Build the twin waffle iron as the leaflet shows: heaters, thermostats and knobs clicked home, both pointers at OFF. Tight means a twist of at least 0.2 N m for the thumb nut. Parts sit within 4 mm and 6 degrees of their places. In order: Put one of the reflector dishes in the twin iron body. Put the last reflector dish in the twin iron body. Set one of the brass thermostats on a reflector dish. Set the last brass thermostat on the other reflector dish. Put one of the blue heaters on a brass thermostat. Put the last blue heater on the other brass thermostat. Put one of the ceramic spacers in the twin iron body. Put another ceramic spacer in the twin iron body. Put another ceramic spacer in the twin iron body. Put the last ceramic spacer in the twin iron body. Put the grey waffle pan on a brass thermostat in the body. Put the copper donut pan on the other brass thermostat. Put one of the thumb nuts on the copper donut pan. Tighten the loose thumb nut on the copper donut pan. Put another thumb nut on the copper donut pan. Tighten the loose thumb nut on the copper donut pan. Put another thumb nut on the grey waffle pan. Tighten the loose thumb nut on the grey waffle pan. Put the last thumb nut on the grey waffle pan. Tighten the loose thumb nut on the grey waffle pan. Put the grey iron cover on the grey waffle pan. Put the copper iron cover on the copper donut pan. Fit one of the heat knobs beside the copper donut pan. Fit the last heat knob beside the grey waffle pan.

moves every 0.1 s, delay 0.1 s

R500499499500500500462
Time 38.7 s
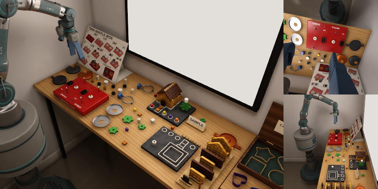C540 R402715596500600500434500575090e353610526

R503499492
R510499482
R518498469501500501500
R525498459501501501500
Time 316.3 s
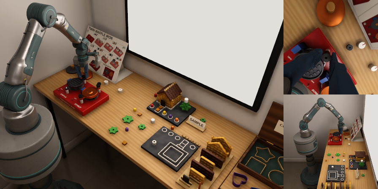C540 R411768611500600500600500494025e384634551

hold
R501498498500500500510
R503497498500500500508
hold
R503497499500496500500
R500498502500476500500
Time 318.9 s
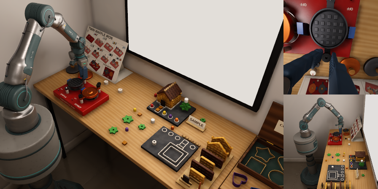C540 R407768614500600500459500591023e382635553

R506499501499558499500
R507499499499559499500
R506498498499559499500
R506498496499559499500
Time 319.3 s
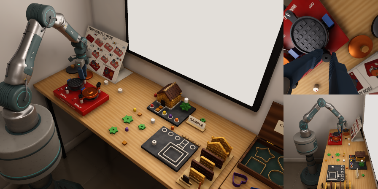C540 R409768614499600500537500593023e383635553

R505498496499555499500
R503498496499537500500
R502498498
hold
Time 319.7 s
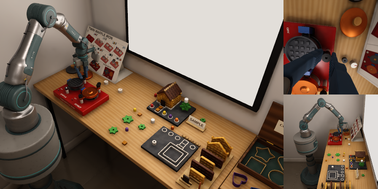C540 R410768613500600500583500556023e384635552

hold
R501498499499502500510
R501498499499502500509
hold
hold
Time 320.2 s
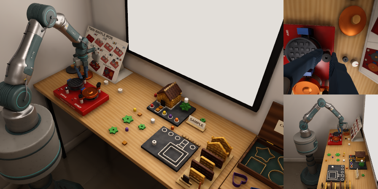C540 R411768613500600500584500555033e384635552

R500499498500501500500
hold
hold
hold
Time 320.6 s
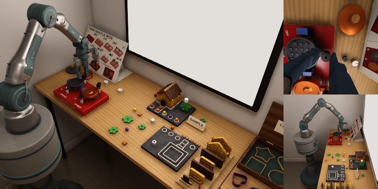C540 R411768613500600500584501554033e384635552

R501498500
R502496500
R502487500500499500500
R504477500500496500500
R516477507500481500500
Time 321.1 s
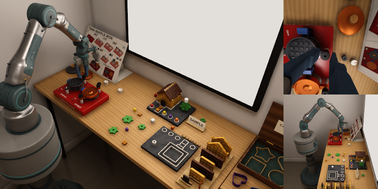C540 R412763613500600499583501556033e384633551

R530485514500466500500
R537498517500457501500
R535508515501455501500
R526519510501455500500
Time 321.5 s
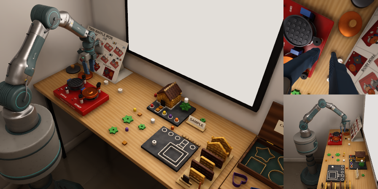C540 R425761620499600499543501590033e390639553

R517526507501456500500
R509529504501462500500
R506528501501469500500
R503523499501478500500
